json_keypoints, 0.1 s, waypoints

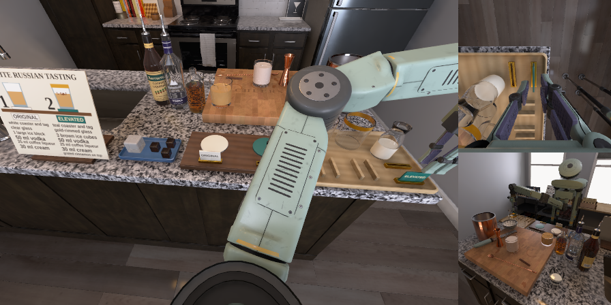R 582 -464 91, 0 0 -100, -100 0 0, 22. Base. Head 5 45. Camera 237 7 428, 71 6 -71, 9 -100 0
{"arm": {"points": [581.9, -463.6, 211.4, 602.9, -463.8, 91.4, 560.9, -463.6, 91.4]}, "base": [0.0, 0.0, 0.000], "head": [0.088, 0.784]}

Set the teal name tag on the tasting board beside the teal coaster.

{"arm": {"points": [580.9, -463.9, 195.2, 602.3, -463.7, 75.2, 560.3, -463.9, 75.1]}, "base": [0.0, -0.1, 0.000], "head": [0.099, 0.774]}
